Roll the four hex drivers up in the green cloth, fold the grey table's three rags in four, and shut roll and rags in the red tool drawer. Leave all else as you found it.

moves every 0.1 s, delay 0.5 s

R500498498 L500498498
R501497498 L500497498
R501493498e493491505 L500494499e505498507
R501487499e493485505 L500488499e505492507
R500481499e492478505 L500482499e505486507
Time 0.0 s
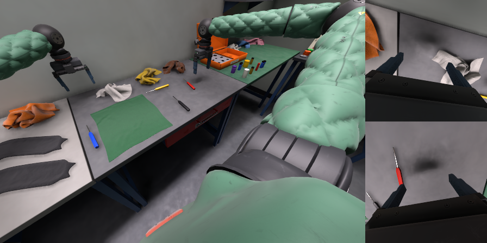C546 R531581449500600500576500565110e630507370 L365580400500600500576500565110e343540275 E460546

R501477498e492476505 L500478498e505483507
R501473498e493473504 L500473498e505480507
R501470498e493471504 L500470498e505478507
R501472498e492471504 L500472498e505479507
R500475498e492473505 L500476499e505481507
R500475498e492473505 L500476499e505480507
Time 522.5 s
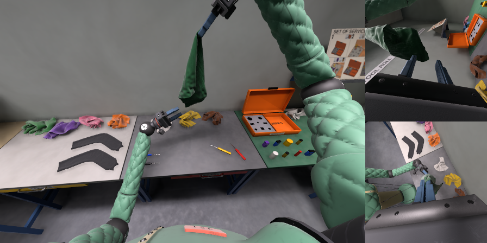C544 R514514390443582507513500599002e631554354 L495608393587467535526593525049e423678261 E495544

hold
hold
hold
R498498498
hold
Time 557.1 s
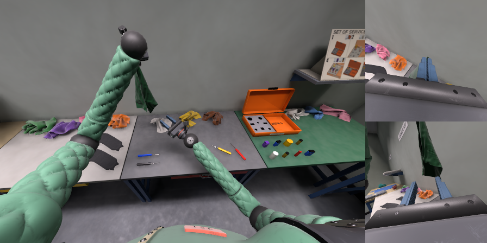C544 R468625394424472558561500580044e591675272 L438549422464550579591500542002e384613334 E495544

R474499510502500502500
R477498509502500502500
R481498508501500502497
R487499505501501502500
R493499503
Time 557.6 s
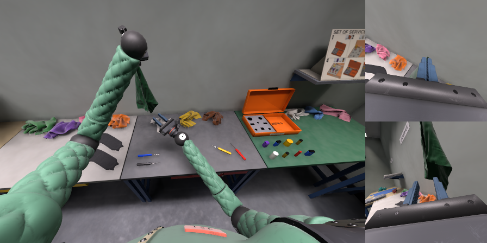C544 R455624399425466557561500579037e569679271 L438549421464550579591500542002e385613334 E495544

R497499500
R501498500500500500500
hold
hold
hold
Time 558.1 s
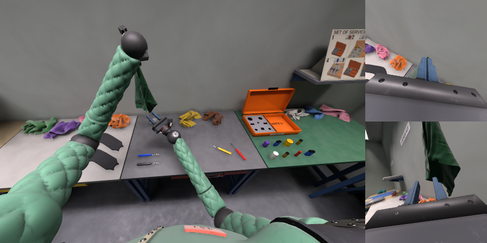C544 R445625403427463557561500579034e551679269 L438549421464550579591500542002e385613334 E495544

hold
hold
hold
hold
hold
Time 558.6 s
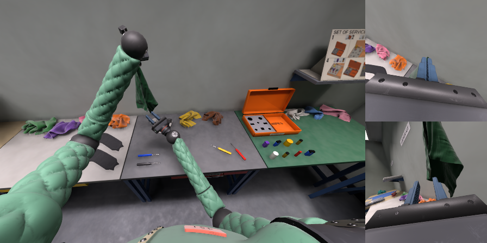C544 R445624404427463557561500579034e551679269 L438549421464550579591500542002e385613334 E495544

hold
hold
hold
hold
hold
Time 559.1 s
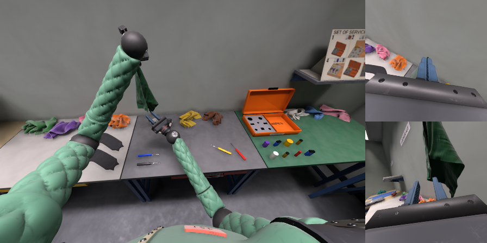C544 R445624404427463557561500579034e551679269 L438549421464550579591500542002e385613334 E495544

hold
hold
hold
R500498500
R499497502
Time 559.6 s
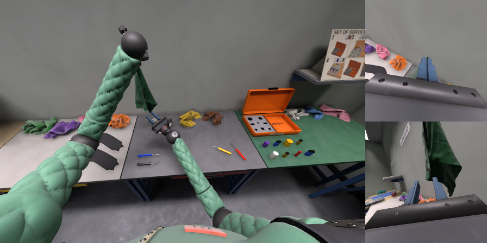C544 R445624404427463557561500579034e551679269 L438549421464550579591500542002e385613334 E495544

R496495505
R493493507
R490492508
R490493509
R490493509e490494517
R492493508e492495516
R494494505
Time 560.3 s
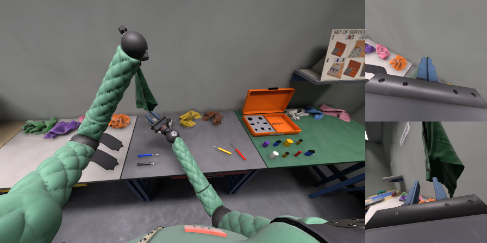C544 R443623406427463557561500579034e549678272 L438549421464550579591500542002e385613334 E495544

R497497502
hold
R501497500
hold
hold
